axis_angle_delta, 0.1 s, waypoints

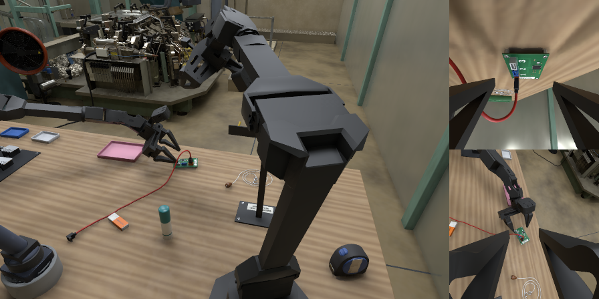R 375 -213 332, 34 60 -73, 94 -14 32, 33. L 464 -115 45, 24 -72 -65, 95 30 3, 66. Camera -235 -481 566, 81 23 -54, 29 -96 1

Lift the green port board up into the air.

right position: 0.1 0.1 0.0
left rotation: 0.94 0.32 -0.11 0.5
